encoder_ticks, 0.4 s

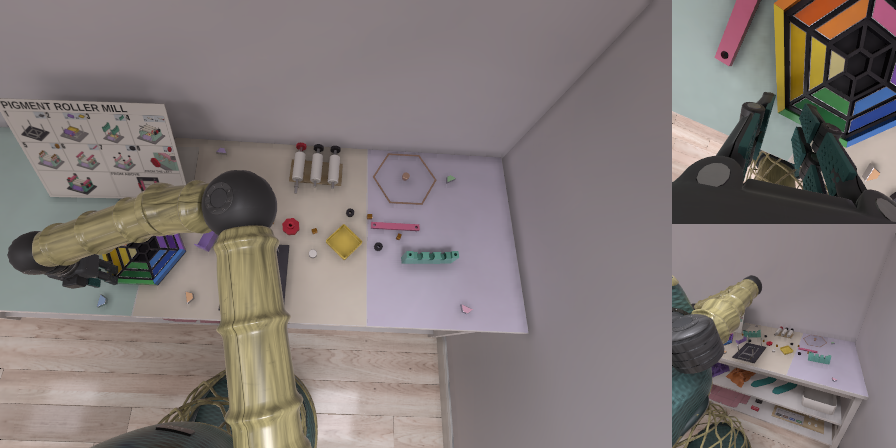R joints 98 -16 69 96 -85 -67 89, 451 383 70, 1 0 -100, 35 -94 0, 32. Torso joints 685. Base. Camera 364 -211 1000, 36 2 -93, 18 -98 5
3164,1868,2836,3139,1084,1291,3058,32,685,0,0,2048

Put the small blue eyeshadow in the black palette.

3165,1833,2833,3163,1077,1301,3231,32,686,0,0,2048
